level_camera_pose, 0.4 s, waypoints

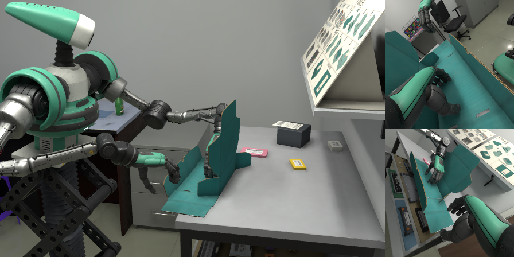R -94 549 1176, 32 94 9, 83 -32 46, 51, tips 15 14 124, 21 80 126, 4 81 125, -13 81 121, -27 83 110. L 65 619 1432, -3 100 0, 33 1 95, 66, tips 15 -7 124, 21 -85 125, 4 -91 125, -12 -86 121, -28 -88 109. Base. Camera 636, 0 30 95, 100 1 0
R476637544532594509583468546051t500500500i500500500m500500500r500500500l500500500 L516655608497600500533501595066t500500500i500500500m500500500r500500500l500500500 B500500500

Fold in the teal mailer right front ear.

R481638552545589497589455505052 L517657609496600503532499595048t499496499i500499500m500512500
